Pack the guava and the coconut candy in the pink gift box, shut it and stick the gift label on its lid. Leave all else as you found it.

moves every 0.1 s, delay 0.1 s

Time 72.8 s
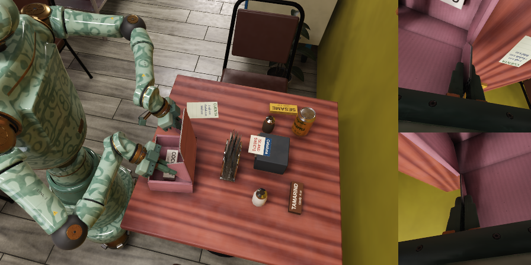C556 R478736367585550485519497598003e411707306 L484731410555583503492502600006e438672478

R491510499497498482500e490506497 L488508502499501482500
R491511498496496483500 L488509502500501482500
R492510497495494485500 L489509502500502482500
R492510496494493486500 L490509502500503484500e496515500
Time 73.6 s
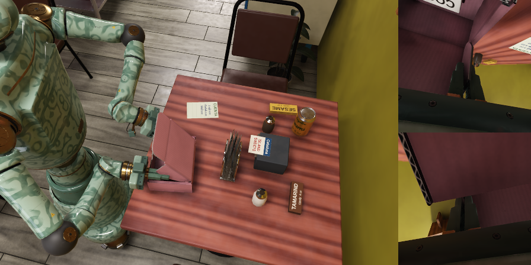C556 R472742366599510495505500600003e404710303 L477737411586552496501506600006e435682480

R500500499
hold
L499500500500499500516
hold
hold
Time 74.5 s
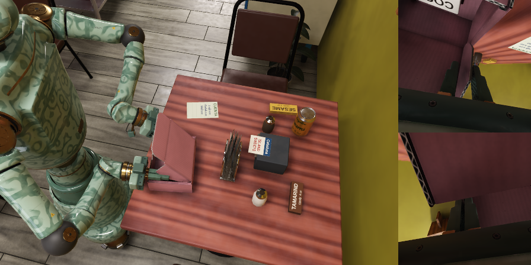C556 R472742366599510494506500600003e404710303 L475737411586551497500506600022e435683481

L470481503
L465476504502502501504e491520513
L479476504505508503500e495506517
L497481504507513504500e503480518
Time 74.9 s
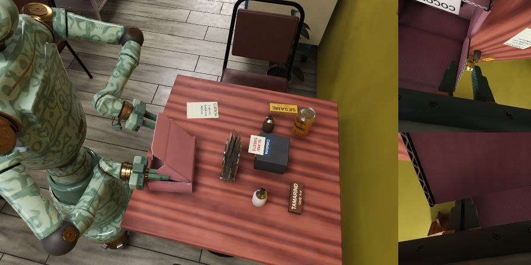C556 R472742366599510494506500600003e404710303 L463728413584554494505503600026e433688486

L507483502508515505500
L508485501509516505505
L508484502509516505500
L507484502509516506503
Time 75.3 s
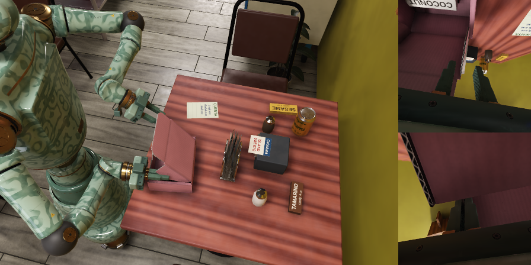C556 R472742366599510494506500600003e404710303 L466721414577561483528491596031e435673494

L507484502509516506500
L507485502508516506503
L508485503508516506500
L508485503509516506503
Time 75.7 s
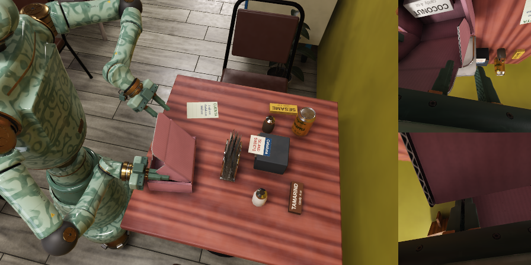C556 R472742366599510494506500600003e404710303 L469715415566570474551484584037e433662500

L507485503509516505500
L506485503509516505503
L507484503509516505500
L507484503509516506503
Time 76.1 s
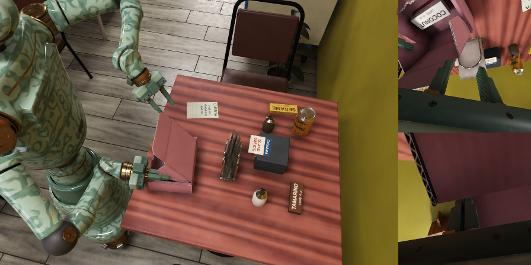C556 R472742366599510494506501600003e404710303 L472708416553579470571478567043e431653503

L507485504509516506500
L507485504508516505503
L507485504508515505500
L506486504509514505500
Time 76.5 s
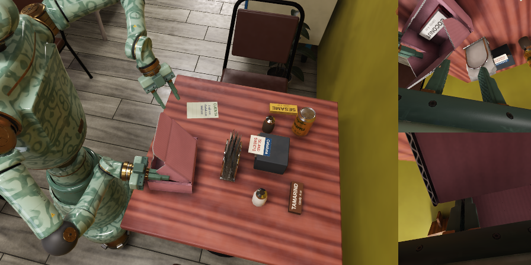C556 R472742366599510494506501600003e404710303 L475702418539587469586478546049e431647503

L504489503507512504500
L503492502504508503500
L501496502502504501500
hold
